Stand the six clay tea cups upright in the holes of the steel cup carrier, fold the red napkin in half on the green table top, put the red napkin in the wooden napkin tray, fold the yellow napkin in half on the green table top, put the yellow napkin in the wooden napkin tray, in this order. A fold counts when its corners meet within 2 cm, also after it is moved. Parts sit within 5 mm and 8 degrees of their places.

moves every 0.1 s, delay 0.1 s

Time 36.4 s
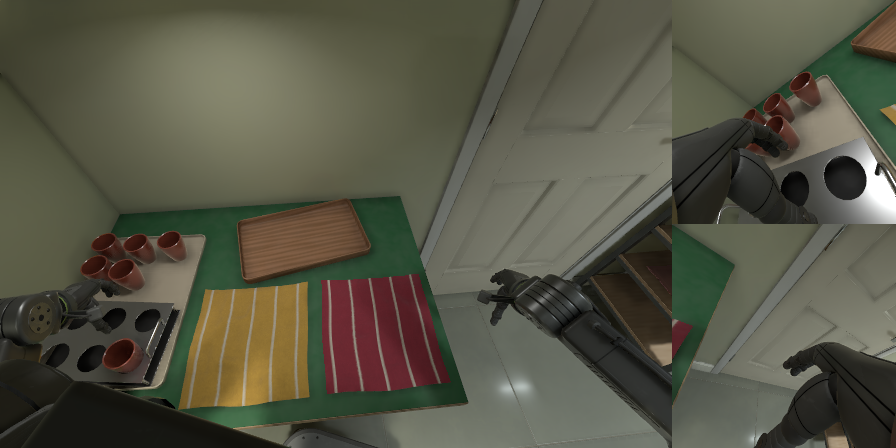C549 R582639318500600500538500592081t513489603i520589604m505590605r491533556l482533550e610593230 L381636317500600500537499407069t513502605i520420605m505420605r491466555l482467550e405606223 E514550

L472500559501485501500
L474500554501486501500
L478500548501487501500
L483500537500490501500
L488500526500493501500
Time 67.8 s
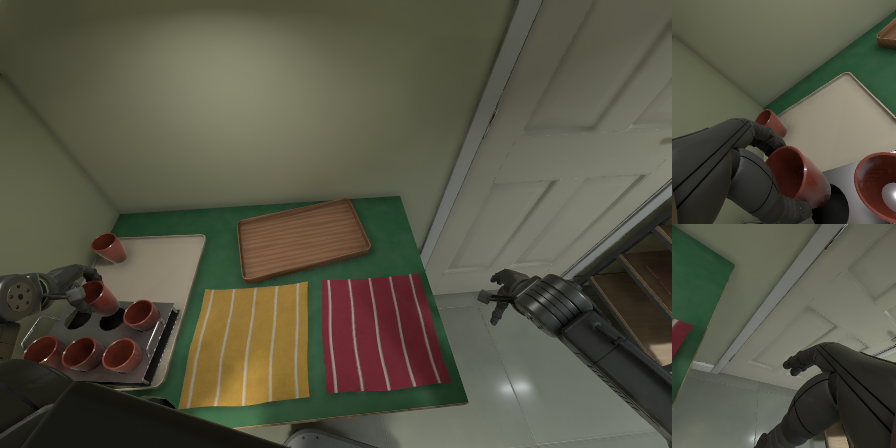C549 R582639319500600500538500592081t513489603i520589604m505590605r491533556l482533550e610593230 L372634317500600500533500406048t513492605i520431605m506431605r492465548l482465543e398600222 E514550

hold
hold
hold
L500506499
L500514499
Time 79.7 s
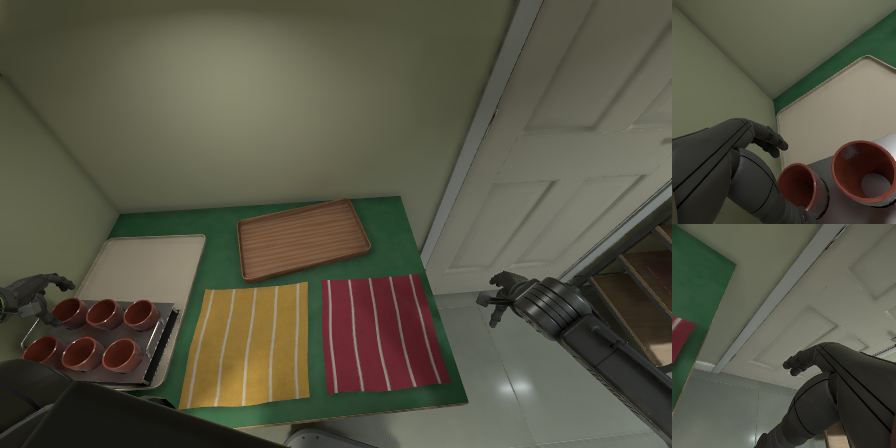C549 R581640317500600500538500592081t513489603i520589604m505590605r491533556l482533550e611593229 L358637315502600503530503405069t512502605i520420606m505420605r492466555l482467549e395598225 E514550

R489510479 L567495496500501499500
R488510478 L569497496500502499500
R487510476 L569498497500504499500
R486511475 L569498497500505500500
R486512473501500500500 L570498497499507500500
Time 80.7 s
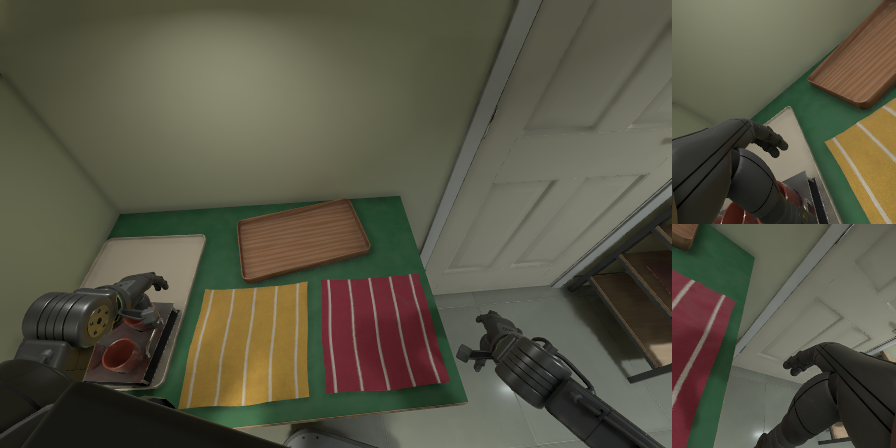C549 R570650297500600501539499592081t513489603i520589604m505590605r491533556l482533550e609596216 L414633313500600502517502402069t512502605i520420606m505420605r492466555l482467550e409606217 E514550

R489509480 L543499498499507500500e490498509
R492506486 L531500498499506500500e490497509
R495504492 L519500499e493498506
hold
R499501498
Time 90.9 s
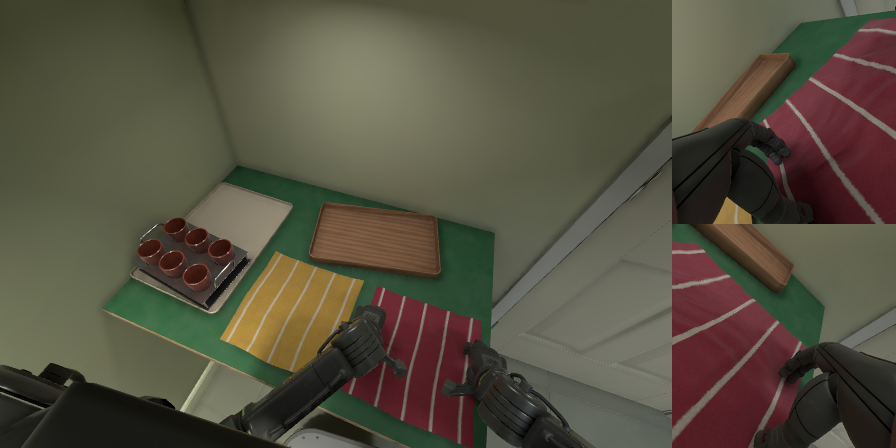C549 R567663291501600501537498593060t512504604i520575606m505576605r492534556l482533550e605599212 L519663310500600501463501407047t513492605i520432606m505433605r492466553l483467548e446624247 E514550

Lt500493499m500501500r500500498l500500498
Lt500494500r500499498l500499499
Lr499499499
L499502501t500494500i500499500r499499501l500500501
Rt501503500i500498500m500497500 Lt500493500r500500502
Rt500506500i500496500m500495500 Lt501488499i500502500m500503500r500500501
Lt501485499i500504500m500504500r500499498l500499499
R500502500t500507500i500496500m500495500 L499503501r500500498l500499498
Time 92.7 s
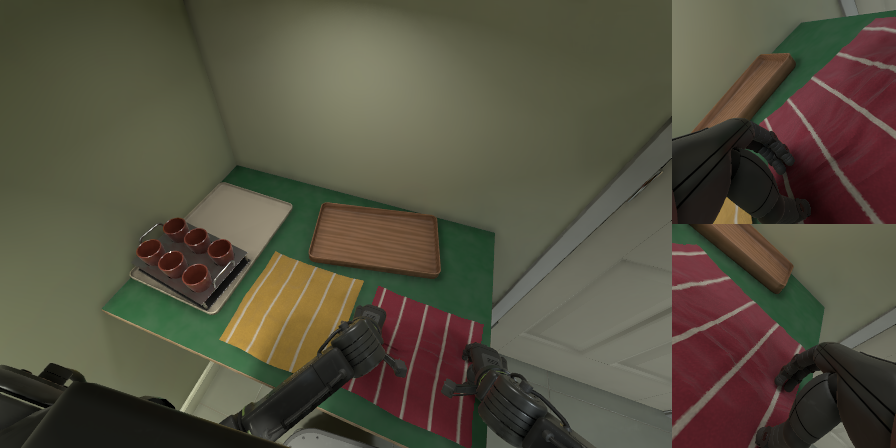C549 R567663291501600502537498593044t512506604i520562606m505563605r492534556l482533550e605599211 L519663310500600501463501407033t512490604i519444605m505446605r492466555l482467550e446624247 E514550

Ri500492499m500495500 L499502499i500503500m500504500
R498502498i500492499m500495500 Li500503500m500504500
Rm500495500 Li500503500
R499502499i499493500m500495500 Li500503500m500504500
Ri499498500m500495500 L499503500i500504500m500504500
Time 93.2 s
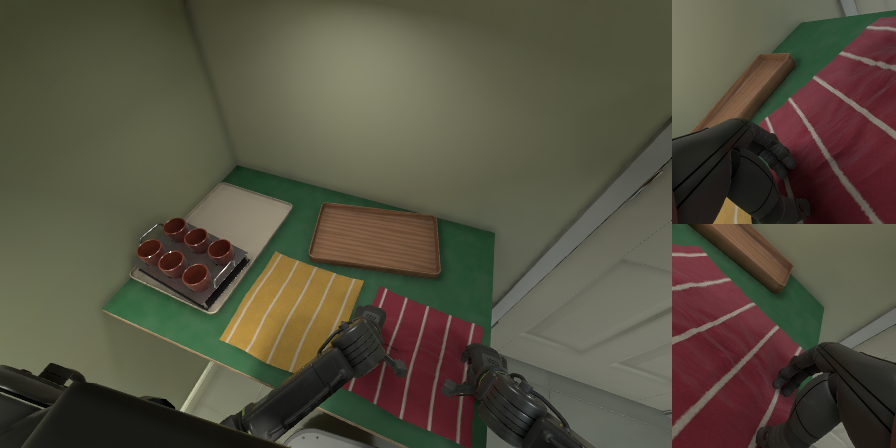C549 R567663291501600502537498593038t512506604i521557606m505556605r492534556l482533550e605599211 L519663310500600501463501407028t512490604i520448605m505451605r492466555l482467550e446624247 E514550

Rm500495500 Lm500504500
R499503498i500499499m500495500 Li500504500m500505500
Rm500495500 Li500504500m501500500
R499502498m500494499 Li500504500m500499500
Rt500506500i500497499m500498499 L498502498i500504500
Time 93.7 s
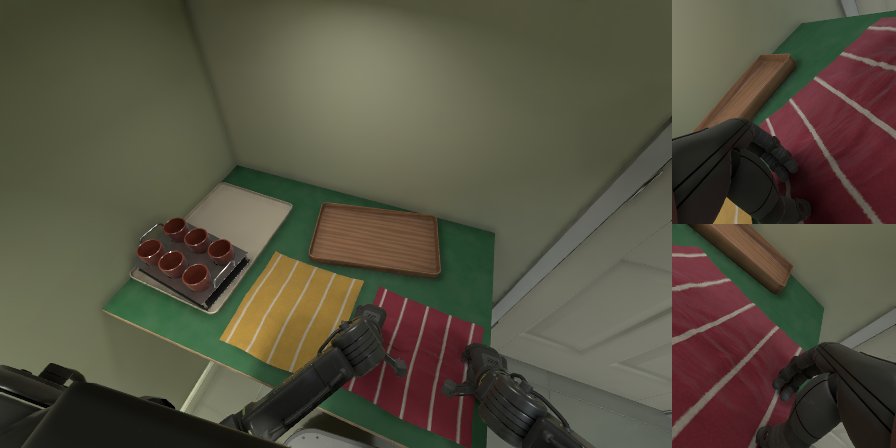C549 R567663291501600502537498593034t512506604i520556606m506551606r492534556l482533550e605599211 L519663310500600501463501407025t513491604i520453605m505453605r492466555l482467550e446624247 E514550

Rt501511500i499495499m500496498r500500499l501500499
Rt501515499i499493498m499494497r500500497l501500498 L499503498t500491500i500502499m500503499l500500499
Lt501486499i499505498m500506498r500500498l500500498
Rt501513499i500496499m500496499l501500498 Lt501485498i499507497m500507497
Rt501512499i500497500m500497500r500500498l501500498 Lt501487498m500505498r500500497l501500498
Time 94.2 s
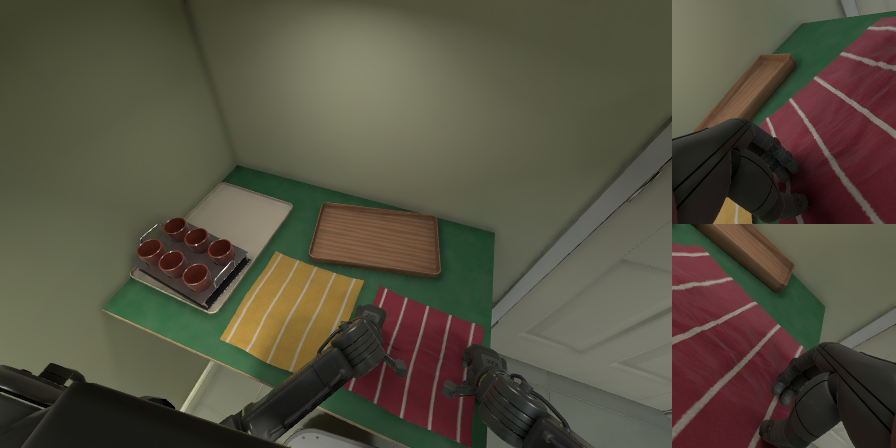C549 R567663290501600501537499593021t512514604i519549604m505545603r492534553l482533548e605599212 L519663310501600501463501407016t512485604i520456605m505456604r492466554l482467549e446624247 E514550

Rr500500498 Lt501488498i499504499m500504499l501500498
Rt501510499i500497500m500497500r500500498l500500498 Lr500500498
Rt501510499i500496500m500496500r500500498l500500498 Lt501491498i499502500m500502500r500500498l500500498
Rr500500498 Lt501492499i500503500m500502500r500500498l500500498
Rt501510498i499496500m500496500r500500498l500500498 Lt501492499m500503500r500500498
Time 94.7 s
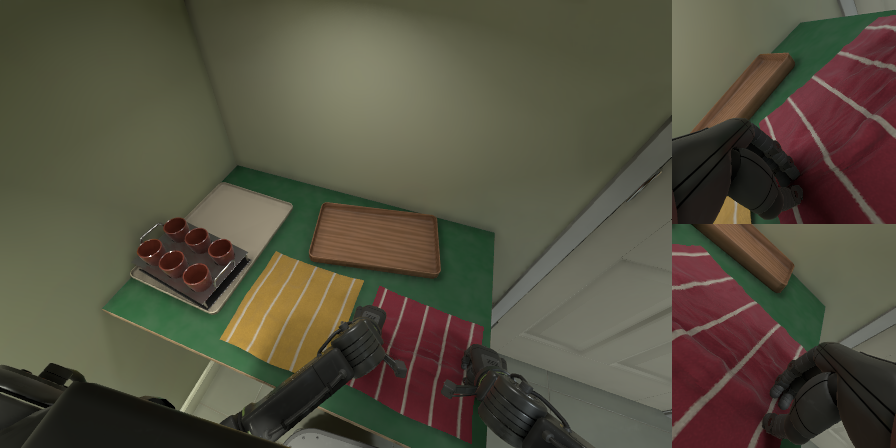C549 R567663290500600501537499593010t512519604i519544604m505540603r492533550l482533545e605599212 L519663310500600501463501407002t512477603i518462603m505461603r492466551l483467546e446624247 E514550

R500502502t501511498i499496500m500496500r500501498 Lt501492499i500503499r500500498l500500498
Ri499496499m500496499l500501499 L499503500t501491498i499503499m499503500r500500498
Rt501508498i500496499m499497499 Lt501490498i499503499m499503500r500499498
R500502501m499497499r500501499 Ll500499499
Rt501507499i500498500l500501499 Lm500503499
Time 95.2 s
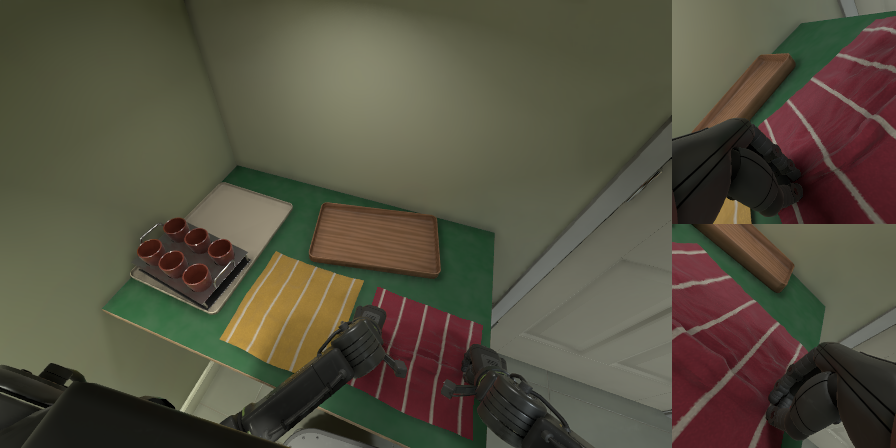C549 R567663290501600501537499593000t513527603i519538603m504535603r492534548l482534544e605599212 L519663310501600501463501407000t513475604i519463604m504465603r492466548l482467544e446624247 E514550

R500502501 Lt501490498r499499499
Rt500507499r499501499 Lm500502499l500499499
Ri500498500l500501500
Rt501507498 Lt501489497r500499499
Rr500501500
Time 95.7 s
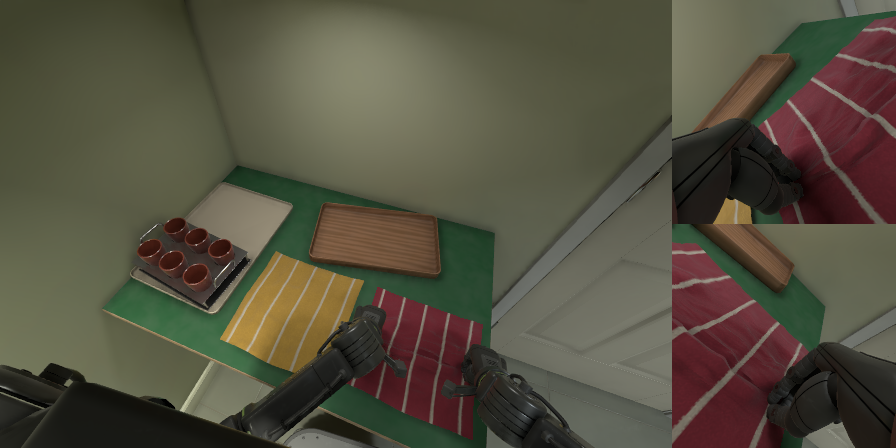C549 R567663290501600501537499593000t513528603i519537604m504534603r491536547l482535543e605599212 L519663310501600501463501407000t513475604i519463604m505465604r491465547l482465543e446624247 E514550

Rt501508498i499498499
Lr500499500
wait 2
R500498502t501513496i499496498m500496498 L499499501t501485495i498506497m499505497
R500492502t501515495i498495498 L499493501t501483495
R500483502m500495498 L499484501i497506497m499506497
R500476500 L499477500t501484495
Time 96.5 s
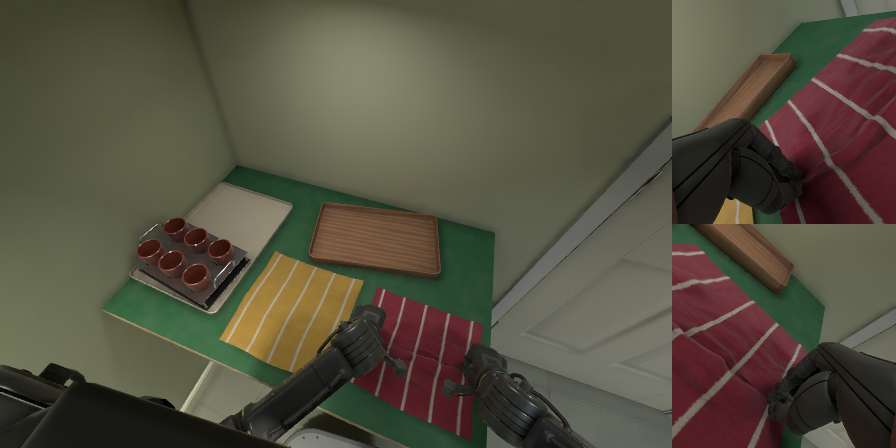C549 R567661290501600501537499593000t513531603i518538604m504534603r491536547l482535543e605599211 L518661309500600501463501407000t513472604i520464603m505465604r492464547l482465543e446624246 E514550

R499475499t501512495i499493496 L499475499t501484495
R499479498t502513495 L499479499
R499487499i499496498m500500498 L499487499
Ri497498499
hold
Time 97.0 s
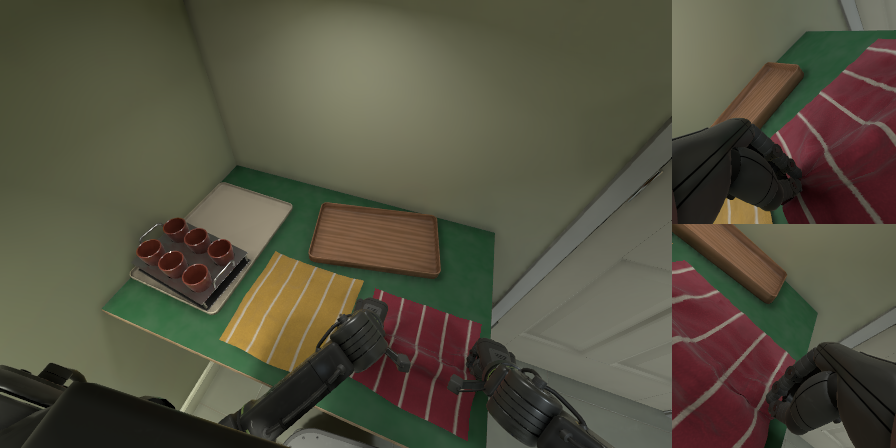C549 R567654290501600501537498593000t513533602i519539604m504535603r491536547l482535543e607597211 L518654310500600501463501407000t514471604i520463604m505465604r492464547l482465543e447624247 E514550

Rt501511496i498495497m500499498r500500499
Rt500501500i500498499m501502501r500501498l500501498
R499499499t499497501i501500500m501504502r500500499l501500500 L499499499
R498498498r500499502l501499501 L499498499
R498497498r500499503l501498503 L499497498
R497496497t500501500r500499503l500499503 L499496498
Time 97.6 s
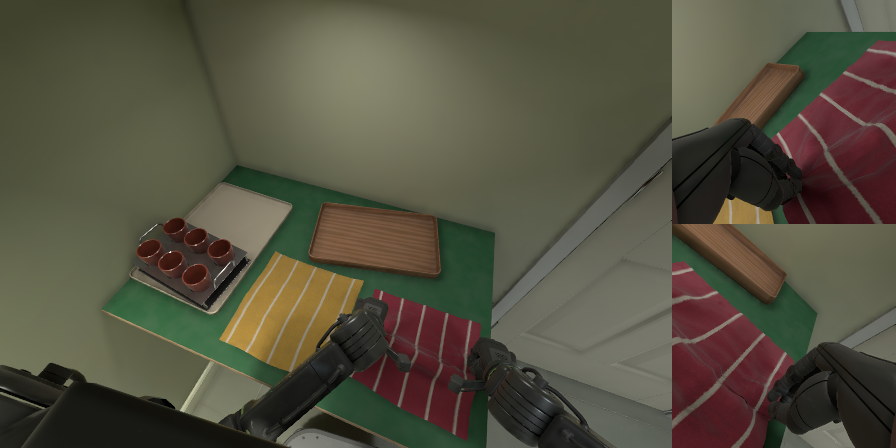C549 R567654290501600501537498593000t513531603i520540605m505539604r492536547l482535543e607596211 L518654310500600501463501407000t514471604i520463604m505465604r492464547l482465543e447624247 E514550

Rt501508498i499496499m499497498 L499496498
Rt502514495i498493497m499494496l500500501
Rt501512495i498494497r500501498l500501499
Rt500501499i499499499m500499500l500501498
Rt500497501i499501500m500502501
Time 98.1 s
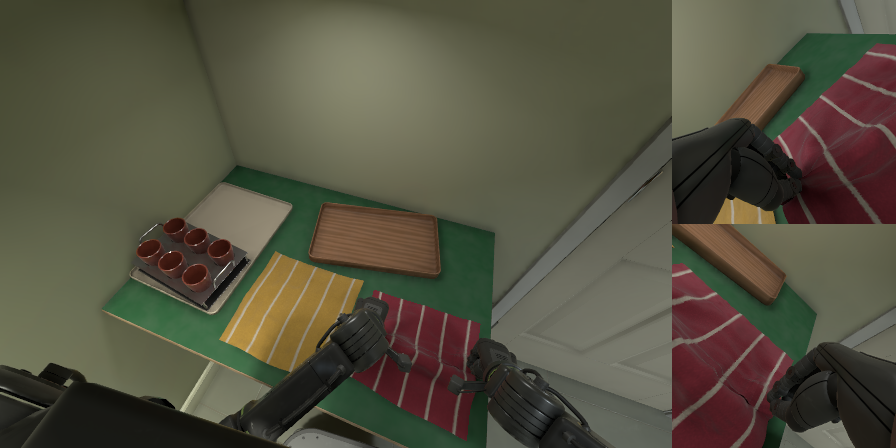C549 R567653290501600501537498593000t513534602i520539604m505538603r492536548l482535544e607596211 L518653309500600501463501407000t514471604i520463604m505465604r492464547l482465543e447624247 E514550

Rr500499500l501499500
Rr500499501l500499501
R498504500t500496501i501504501m501505501r500499502
R496511502500501500500t500486502i502514503m501518503r500499503l500500502
R496517502t500477501i501529502m501525502r500498504l501499503
R496520502t500478500i500528500m500525500r500499505l500499502
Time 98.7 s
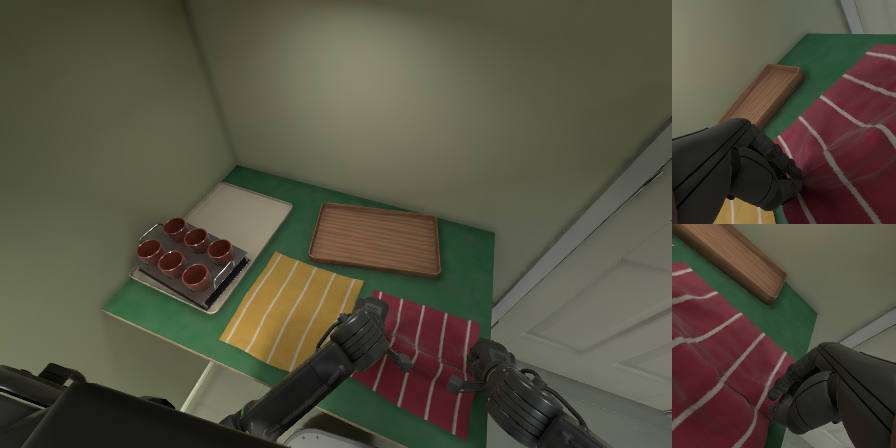C549 R566654290501600501537499593005t513527604i520545606m505545605r492535550l481534545e607597211 L518653309500600501463501407000t514471604i520463604m505465604r492464547l482465543e447624247 E514550

R497517501i499518498m500519498r500500504
Ri499508498m500510499l500500501
Rt500498500
Ri500502500r500500501l501500501
Rl500500501
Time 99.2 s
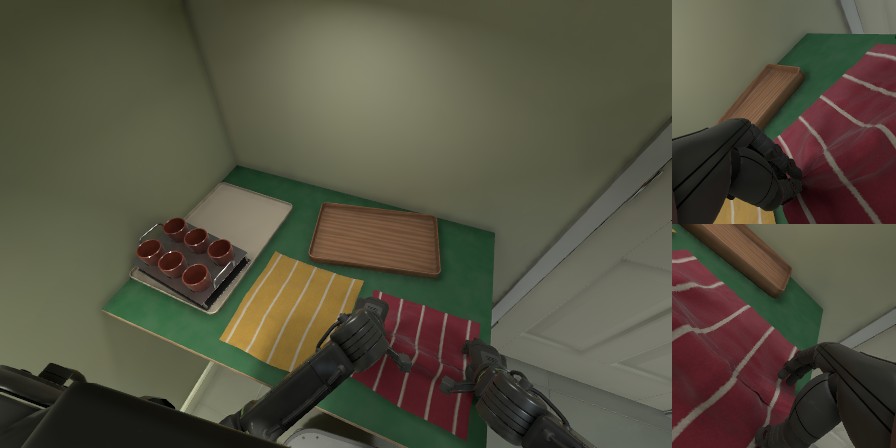C549 R566660291501600501538499593054t513506604i520572605m506573605r492534555l482533548e604600211 L518653309500600501463501407000t514471604i520463604m505465604r492464547l482465543e447624247 E514550

Rl500500501
Rl500500501
R499502499l501500502
R499506499
R499507499
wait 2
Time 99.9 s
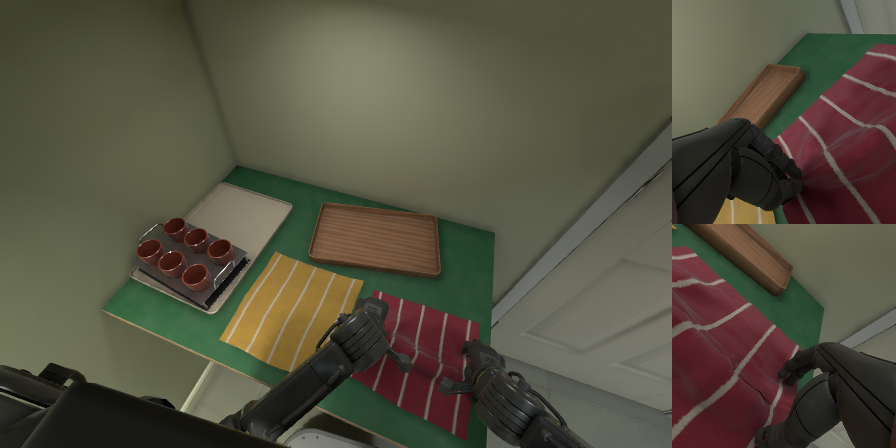C549 R566662291501600501538499592055t513506605i520573605m506573605r492534556l482533550e603601211 L518653309500600501463501407000t514471604i520463604m505465604r492464547l482465543e447624247 E514550

hold
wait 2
R499501500
R499502500
R499503500
R499503499
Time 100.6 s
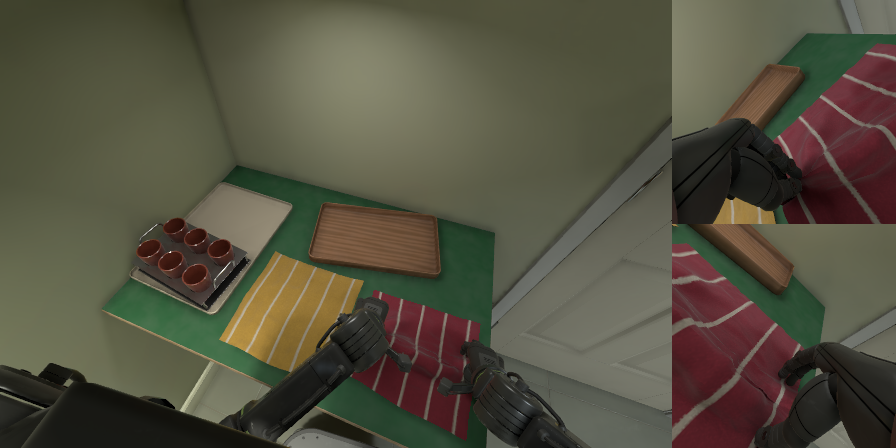C549 R566663291501600501538499592055t513505605i520573605m506573605r492534556l483533550e603601211 L518653309500600501463501407000t514471604i520463604m505465604r492464547l482465543e447624247 E514550

R499503499
hold
Rm499501500
R500502499501500500500
hold
R500502499
hold
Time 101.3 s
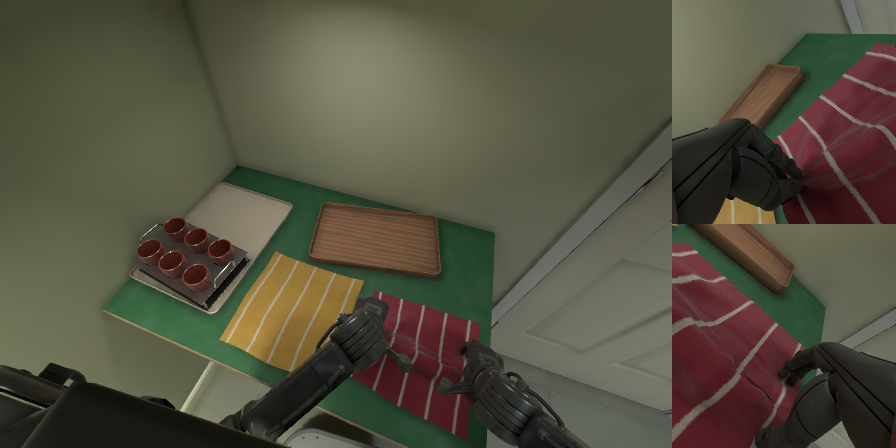C549 R566663291500600501538499593055t512505604i520573605m505573605r492534556l483533550e603601211 L519653309500600501463501407000t514471604i520463604m505465604r492464547l482465543e447624247 E514550

hold
Rt500504500i500497500m501496500
Rt500505500i500496500m501495500
Ri500495500
Rt500505500i500495500m500495500
Rt500506500i500495500m500495500 L499500500
Ri500495500m500495500
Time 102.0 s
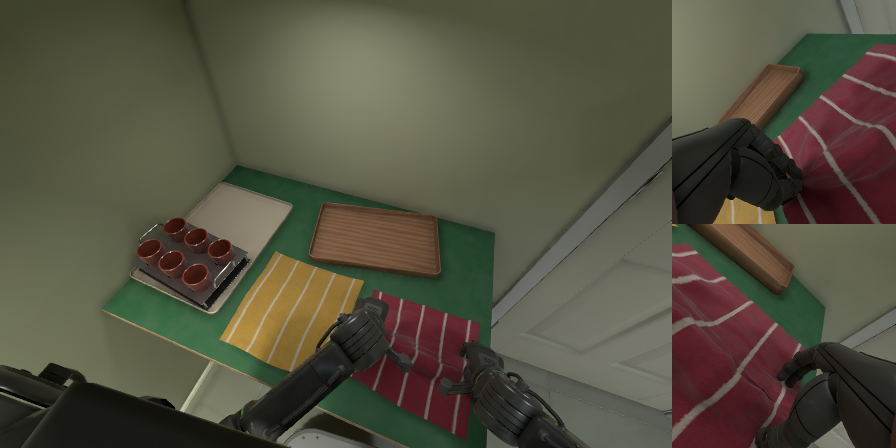C549 R566663291500600502538499592050t512506604i520568605m506569605r492534556l483533550e603601211 L519653309500600501463501407000t514471604i520463604m505465604r492464547l482465543e447624247 E514550

Rt500501500i500495500m500495500
Ri500495500m500495500
Ri500494500m500495500
Ri500494500m500495500
Ri500494500m500495500
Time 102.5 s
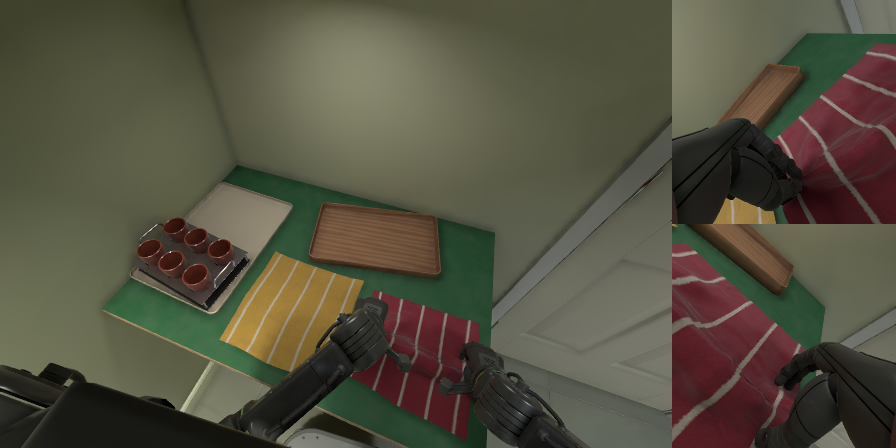C549 R566663291500600502538498592045t512505604i520560606m506565605r492534556l483533550e603601211 L518653309500600501463501407000t514471604i520463604m505465604r492464547l482465543e447624247 E514550

R499503498i500494500m499494500
Ri500494500m499499500
R499502498i500494499
Ri500493499
R499503498t501505500i500496499m500498499
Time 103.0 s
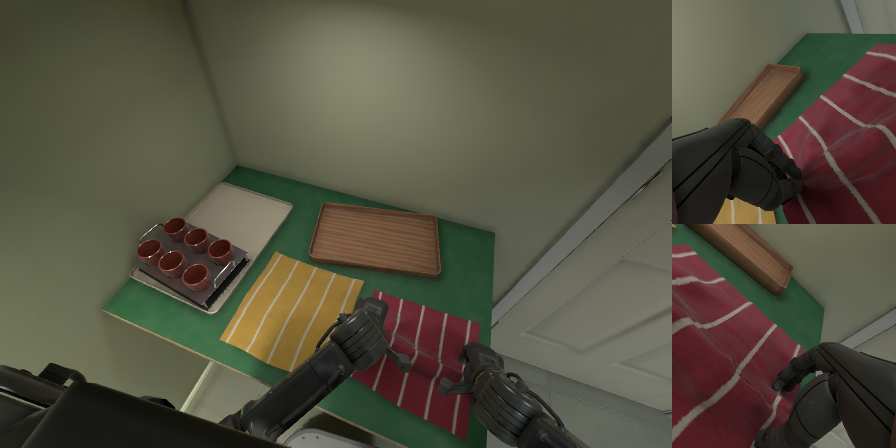C549 R566663291500600502538498592042t512504604i520554606m505564606r492534556l483533550e603601211 L518653309500600501463501407000t514471604i520463604m505465604r492464547l482465543e447624247 E514550

Rt501510500i499496499m500495499r500500498l500500499
Rt501514500i499497499m500493499l500500498
R500502499m500494499r500500497
Rt501514499i499496499m500495499l500500498
Rt501514499m500496499r500500498l500500498
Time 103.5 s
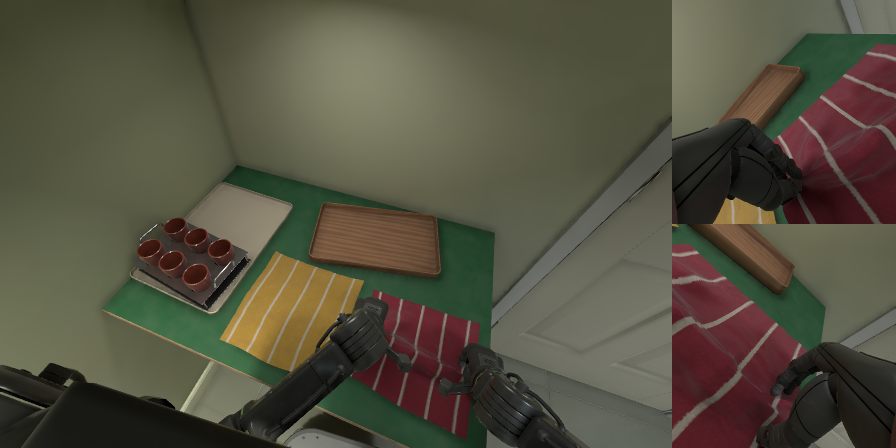C549 R566663291500600501538499593032t512508605i519546604m505558604r492534553l482533548e604601211 L518653309500600501463501407000t514471604i520463604m505465604r492464547l482465543e447624247 E514550

Ri500497500r500500498
Rt501513499i500497500m500497500r500500498l501500498
Rt501513499i500497500m500497500r500500498
Rt501513498i500497499m500497500r500500498l500500498
Rt501513499i500497500m500497500r500500498l500500498
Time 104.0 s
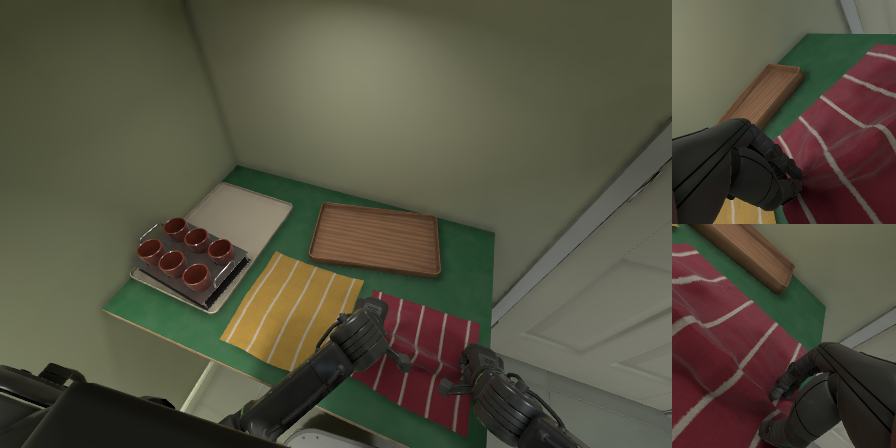C549 R566663291500600501538499593022t512513604i519542604m505553604r492533550l483533546e604601211 L518653309500600501463501407000t514471604i520463604m505465604r492464547l482465543e447624247 E514550

Rt501513499i500497500m500497500r500501498
Rt501512499i500497500l500501499
Rt501513498i499496499m500497500l500501499
Rt501513498i499496499m500497500r499501499
Rm500496500l500501499
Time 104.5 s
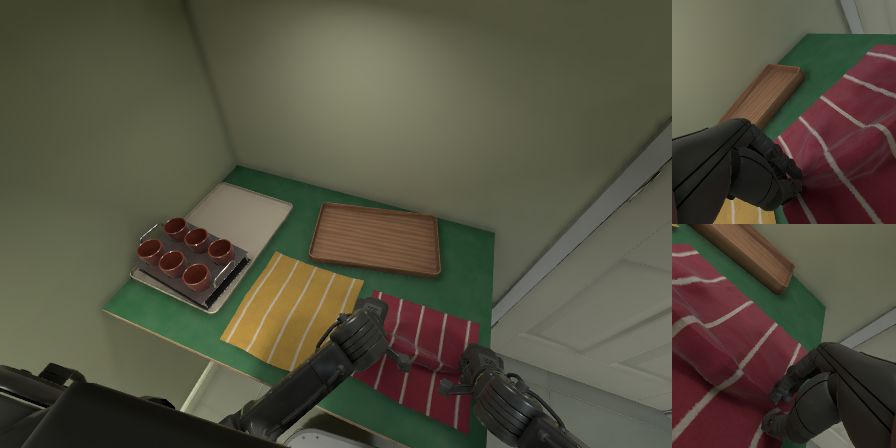C549 R566663291500600501538499593012t512519604i519537604m505549604r492534548l482534544e604601211 L518653309500600501463501407000t514471604i520463604m505465604r492464547l482465543e447624247 E514550

Rt501511498i500497499
Rt501511498m500496499r500501499
hold
Rt501511498m500497499
Rm500497499
Rt501511497
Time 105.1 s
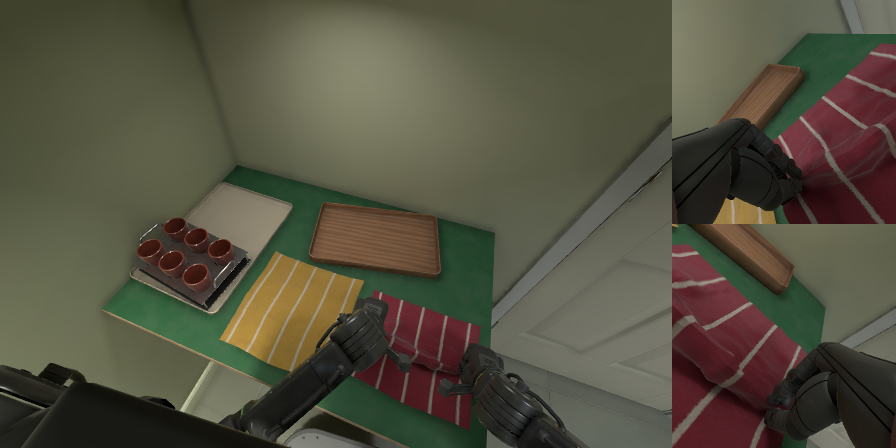C549 R566663291500600502538498593004t512523604i519535603m505544603r492536547l482535543e603601211 L518653309500600501463501407000t514471604i520463604m505465604r492464547l482465543e447624247 E514550

Rt501511497
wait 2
R500496500t501513497i499498499m500497500
R500491500t502517495i498496498m499495499
R500483500t502517495m499495498
R499477500t502516495i497493497m499496498
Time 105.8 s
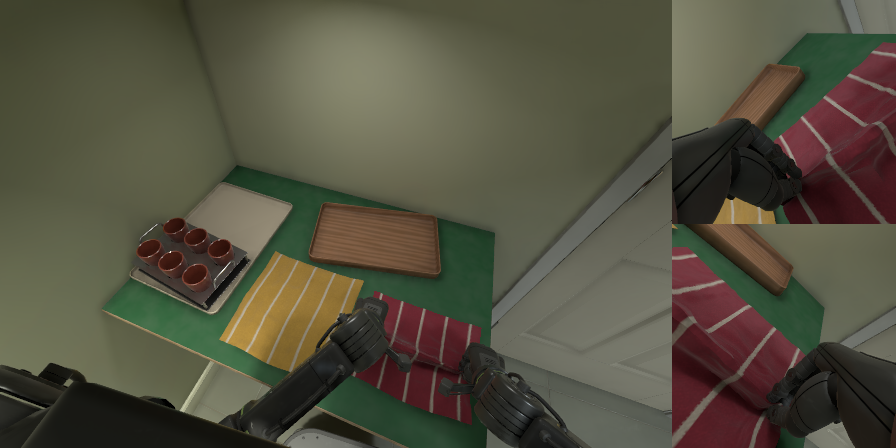C549 R566661291500600502538498592000t512528603i520537604m505541603r492536547l482535543e604600211 L518653309500600501463501407000t514471604i520463604m505465604r492464547l482465543e447624246 E514550

R499476499m500496498
R499479499
R499486499
hold
Rt503515495
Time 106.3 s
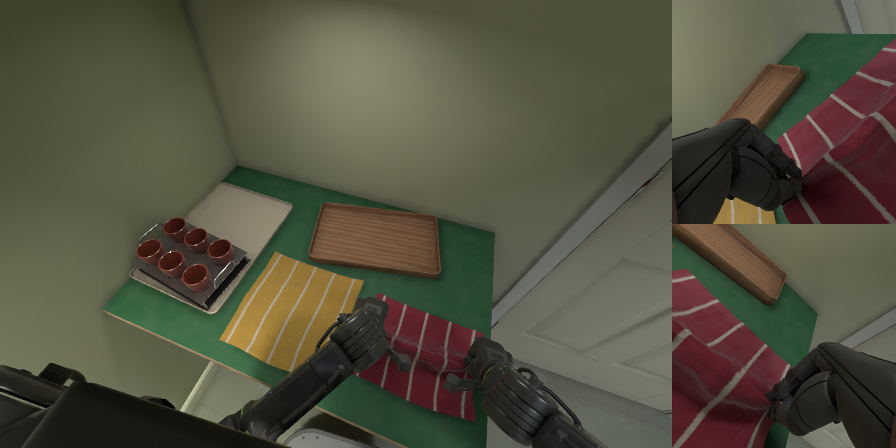C549 R566654291500600502538498592000t512529603i521537604m505541603r492536547l482535543e606598211 L518653309500600501463501407000t514471604i520463604m505465604r492464547l482465543e447624247 E514550

hold
hold
R500493503502500499500m499495498 L500493502503500499500
R502486506505500498500 L501486505506500497500
R504474513509499496500 L503474511510499496500
R506464519513498494500 L506465517514499494500
